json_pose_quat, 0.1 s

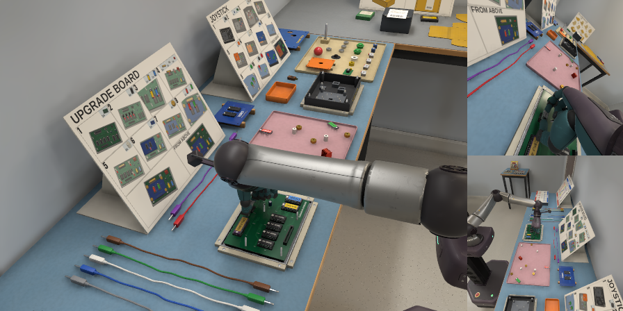R 546 150 20, 0 0 -100, -3 -100 0, 7, tips 18 31 107, 18 61 108, 7 45 66, -10 42 58, -22 41 53. Base. Camera 276 859 693, 33 -75 -57, -92 -39 -3
{"arm": {"position": [0.546, 0.150, 0.020], "rotation": [0.002, 1.000, -0.017, -0.001], "gripper": 0.007, "thumb": [0.018, 0.031, 0.107], "index": [0.018, 0.061, 0.108], "middle": [0.007, 0.045, 0.066], "ring": [-0.010, 0.042, 0.058], "little": [-0.022, 0.041, 0.053]}, "base": [0.000, 0.000, 0.000]}

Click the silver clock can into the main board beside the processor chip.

{"arm": {"position": [0.546, 0.150, 0.019], "rotation": [0.002, 1.000, -0.016, -0.001], "gripper": 0.003, "thumb": [0.017, 0.032, 0.105], "index": [0.018, 0.056, 0.105], "ring": [-0.011, 0.042, 0.058], "little": [-0.021, 0.041, 0.052]}}
